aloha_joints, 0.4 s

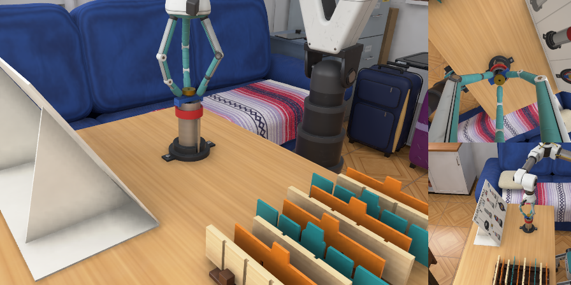R joints 103 30 -98 99 -83 86 -50, 490 -27 146, 0 0 -100, 47 -88 0, 35, tips 0 -24 199, 20 12 199, -21 12 199. Torso joints 317. Camera 946 563 391, -60 -67 -44, -75 66 2
[1.800, 0.522, -1.702, 1.721, -1.441, 1.501, -0.872, 0.20, 0.000, -0.024, 0.199, 0.020, 0.012, 0.199, -0.021, 0.012, 0.199, 0.317]

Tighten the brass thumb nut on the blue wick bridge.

[1.771, 0.527, -1.667, 1.726, -1.465, 1.523, -1.928, 0.20, 0.000, -0.024, 0.199, 0.021, 0.012, 0.199, -0.021, 0.012, 0.199, 0.318]
